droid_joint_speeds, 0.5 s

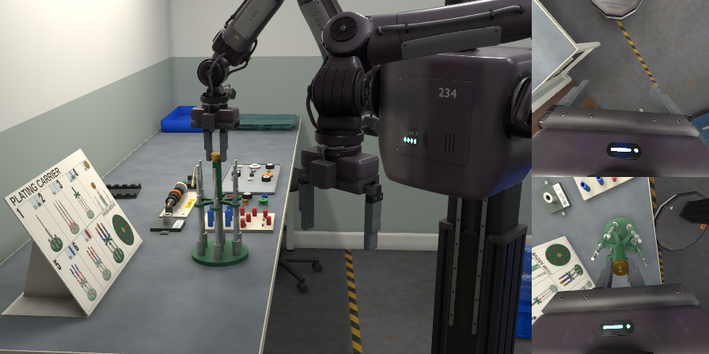R joints 154 8 105 123 31 38 99, 223 -544 267, 1 0 -100, -47 88 0, 26. L joints 129 17 -118 90 -75 37 158, 506 77 314, 0 0 -100, 0 100 0, 110. Torso joints 733. Base. Camera 1198 642 659, -67 -69 -28, -72 70 -1

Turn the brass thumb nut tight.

[0.00, 0.00, 0.00, 0.00, 0.00, 0.00, 0.01, 0.63, 0.00, 0.00, 0.00, 0.00, 0.00, 0.00, 0.00, 0.00, 0.000, 0.000, 0.000, 0.000]
